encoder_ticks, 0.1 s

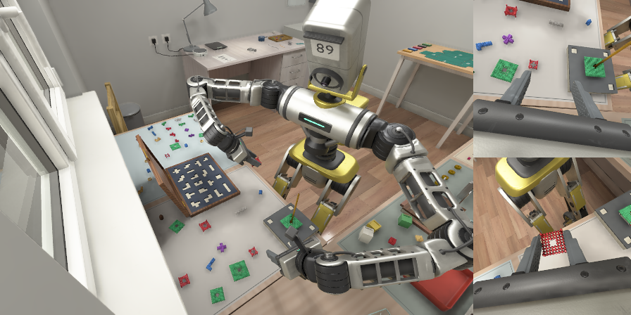R joints 93 59 -99 124 -48 82 -91, 232 -142 158, -61 35 -71, 50 87 0, 37. L joints 74 50 -80 91 -57 74 -77, 432 132 114, -24 -67 -71, -94 33 1, 68. Torso joints 341. Base. Camera 763 273 759, -54 -52 -66, -69 72 0
3103,2717,922,3459,1507,2979,1016,37,2886,2621,1133,3080,1405,2890,1169,68,341,0,0,2048

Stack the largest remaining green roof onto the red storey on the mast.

3120,2584,965,3399,1554,2988,1051,30,2881,2490,1128,2920,1389,2915,1112,68,341,0,0,2048
